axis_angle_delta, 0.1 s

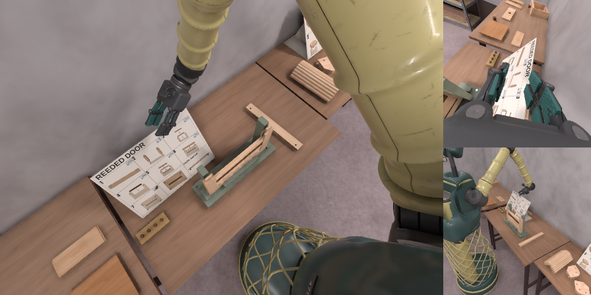R 743 -220 352, 26 72 -64, 94 -34 0, 42. Base. Camera 394 -19 952, 19 -34 -92, -90 -44 -3

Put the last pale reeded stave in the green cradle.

position: 0.0 0.0 0.0
base: 2.8 0.0 0.0
